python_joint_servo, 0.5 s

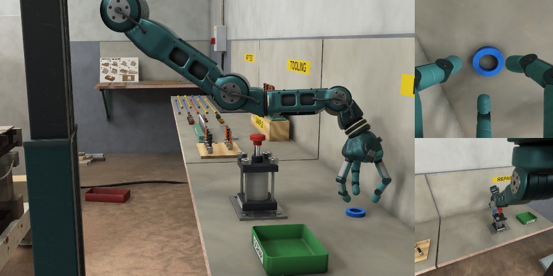R joints 19 48 45 -20 -58 -148, 639 -223 54, 0 0 -100, -70 72 1, 59, tips 0 -38 153, 33 19 153, -33 19 153. Torso joints 726. Base. Camera 49 -1298 433, 18 96 -20, 98 -18 -1
arm.servo_j([0.327, 0.834, 0.786, -0.351, -1.013, -2.575])
arm.gripper.move(0.059)
arm.move_thumb(0.000, -0.038, 0.153)
arm.move_index(0.033, 0.019, 0.153)
arm.move_middle(-0.033, 0.019, 0.153)
torso.move(0.726)
base.move(0.000, 0.000, 0.000)

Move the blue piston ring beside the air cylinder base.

arm.servo_j([0.325, 0.819, 0.706, -0.376, -0.925, -2.532])
arm.gripper.move(0.060)
arm.move_thumb(0.000, -0.039, 0.152)
